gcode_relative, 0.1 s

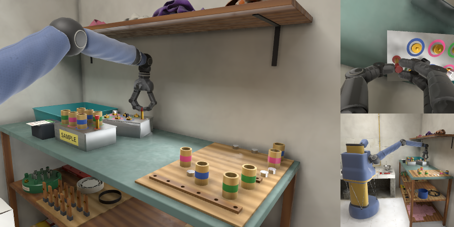R 678 -1041 133, 7 3 -100, 76 65 7, 6, tips 0 -16 158, 15 12 160, -15 13 160. Base. Camera -522 -526 372, 85 -49 -19, -50 -87 2

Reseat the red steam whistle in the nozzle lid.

G91 G1 X-0.4 Y0.3 Z-4.7 A0.0 B0.0 C0.0 S0.0
M100 (thumb) 0.0 1.1 -1.1
M100 (index) 0.0 -0.9 -0.1
M100 (middle) 0.0 -1.0 -0.9
